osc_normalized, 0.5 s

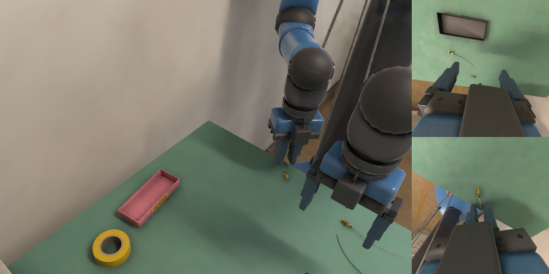R 401 -18 29, 0 0 -100, 72 -70 0, 18. L 555 142 117, 0 0 -100, 0 -100 0, 94. Camera 938 170 553, -59 -46 -66, -64 77 4

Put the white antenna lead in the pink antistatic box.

[0.001, -0.003, -0.114, 0.000, 0.000, 0.000, 0.62, 0.000, 0.000, 0.000, 0.000, 0.000, 0.000, -1.00]
